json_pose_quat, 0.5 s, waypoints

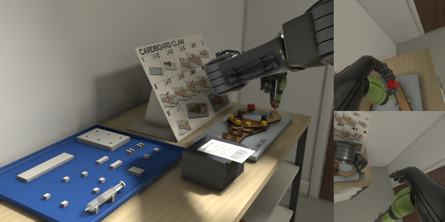R 380 -140 362, 0 0 -100, 100 0 0, 96, tips 15 -12 123, 21 106 124, 4 106 125, -13 107 122, -28 104 102. L 561 -21 67, -1 1 -100, -92 40 1, 17, tips 16 -29 124, 24 -61 126, 7 -62 125, -10 -42 56, -22 -41 51. Base. Camera -465 675 450, 90 -28 -33, -29 -96 0
{"right": {"position": [0.380, -0.140, 0.362], "rotation": [0.000, -0.707, -0.707, 0.001], "gripper": 0.096, "thumb": [0.015, -0.012, 0.123], "index": [0.021, 0.106, 0.124], "middle": [0.004, 0.106, 0.125], "ring": [-0.013, 0.107, 0.122], "little": [-0.028, 0.104, 0.102]}, "left": {"position": [0.561, -0.021, 0.067], "rotation": [0.000, 0.547, -0.837, -0.005], "gripper": 0.017, "thumb": [0.016, -0.029, 0.124], "index": [0.024, -0.061, 0.126], "middle": [0.007, -0.062, 0.125], "ring": [-0.010, -0.042, 0.056], "little": [-0.022, -0.041, 0.051]}, "base": [0.000, 0.000, 0.000]}

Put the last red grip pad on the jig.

{"left": {"position": [0.561, -0.018, 0.065], "rotation": [0.000, 0.547, -0.837, -0.003], "gripper": 0.002, "thumb": [0.016, -0.040, 0.121], "index": [0.023, -0.054, 0.123], "middle": [0.006, -0.057, 0.123], "ring": [-0.010, -0.042, 0.057], "little": [-0.021, -0.041, 0.052]}}
